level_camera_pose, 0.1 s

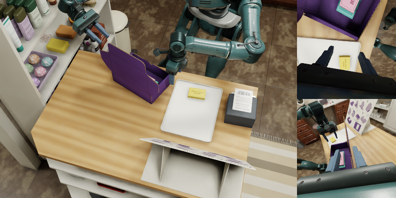R -233 960 993, 71 42 -57, -62 -1 -78, 35. L 70 1126 916, -1 100 0, 44 1 90, 68. Base. Camera 2051, -4 82 58, 100 4 0
R442740498571542443438499422035 L517782479499600500544501590068 B500500500

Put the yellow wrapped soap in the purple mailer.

L531784475500600500533500594068
